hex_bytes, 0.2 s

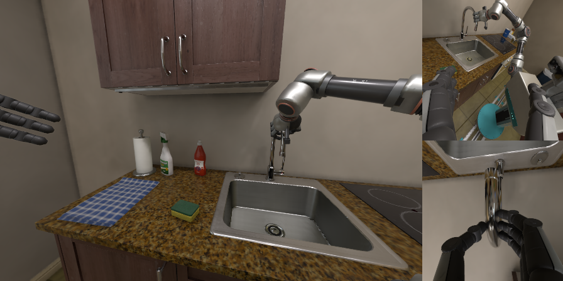R 315 90 619, 32 53 78, -94 8 33, 18, tips 0 -19 145, 23 17 147, 0 16 146, -23 17 147. L -279 5 195, 89 39 25, 39 -32 -87, 126, tips 0 76 145, 23 -74 147, 0 -74 147, -23 -74 147. Base. Camera 1308, 0 20 98, 100 0 0

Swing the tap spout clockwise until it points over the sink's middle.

7FE82E7FC82780781FFA5800800800800800800800800800800800800800800800800800800000800800800800800800800800800800800800800800800
